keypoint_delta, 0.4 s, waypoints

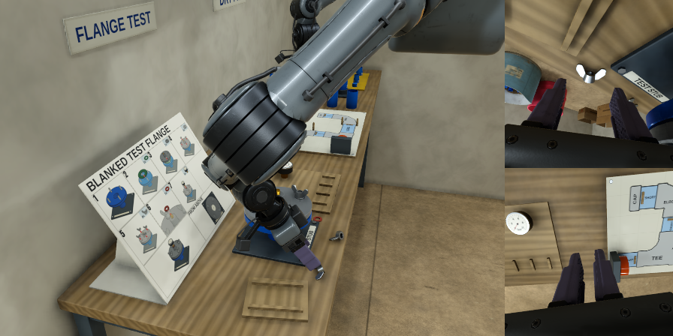R 161 422 1307, 0 100 0, 22 0 98, 17. L 103 573 710, 53 84 12, -21 0 98, 57. Base. Camera 636, -1 45 89, 100 3 0

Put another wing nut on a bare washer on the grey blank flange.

R500500500 L528544507498503498496503498 B500500500
